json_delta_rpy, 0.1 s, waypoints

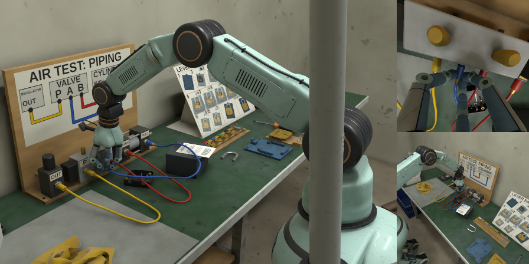R 648 39 56, 13 0 -99, -24 -97 -3, 4, tips 0 -21 144, 4 2 147, -5 2 146. Base. Camera -247 815 676, 53 -75 -40, -81 -58 2

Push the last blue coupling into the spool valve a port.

{"arm": {"position": {"x": 16.4, "y": -0.4, "z": 1.0}, "rotation": {"roll": 0.0, "pitch": -0.5, "yaw": 0.2}, "grip": 0.39, "thumb": {"thumb_x": 0.0, "thumb_y": 37.0, "thumb_z": -27.3}, "index": {"index_x": -44.3, "index_y": -24.4, "index_z": -61.8}, "middle": {"middle_x": 44.4, "middle_y": -24.5, "middle_z": -60.1}}, "base": {"forward": -0.3, "left": -0.1, "turn_left": 0.0}}
